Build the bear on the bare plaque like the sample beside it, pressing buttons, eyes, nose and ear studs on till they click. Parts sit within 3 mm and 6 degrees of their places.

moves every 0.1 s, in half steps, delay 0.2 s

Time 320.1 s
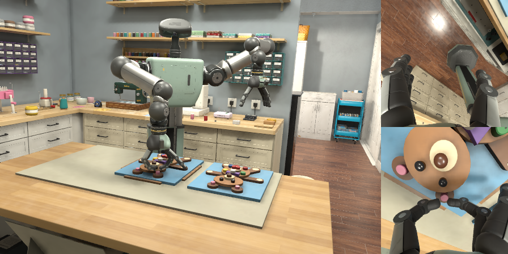C511 R474603551500600500594500534010t500484629i523602629m500512631r477603629e428506605 L588547665500600500405500469126t500576645i523426647m500426647r477426647e612470735

R496504501t500505500
R496506503t500505499
R498514502t500505499
R498522502t500505499
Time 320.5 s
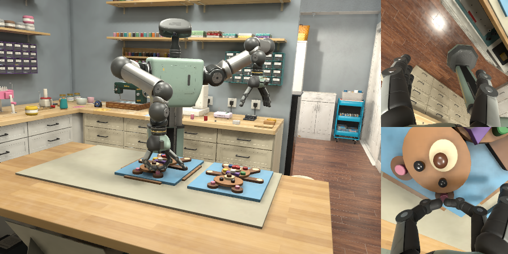C511 R473604551500600500594500534000t500488630i523602629m500505631r477603629e428506605 L588547665500600500405500469126t500576645i523426647m500426647r477426647e612470735

R496528503t500501499m500497498
R497532505t500503498i500497503m500492496r500496504
R496532503t500506497i500495505m500487494r500494505
R496528503t500507497i500494505m500485493r500494505
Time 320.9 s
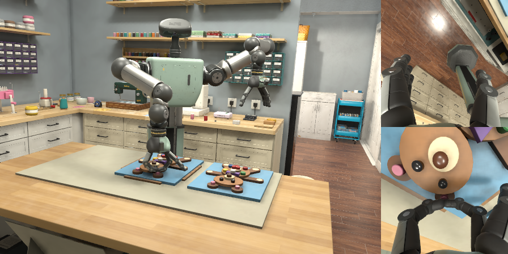C511 R474605551501600499594500534000t500492627i523602629m500505629r477603629e428508605 L588546665500600500405499469126t500576645i523426647m500426647r477426647e612470735

R496516503i500494505m500486494r500494505
R496502503i500494505r500494505
R496500503i500493505r500493505
Rr500494504
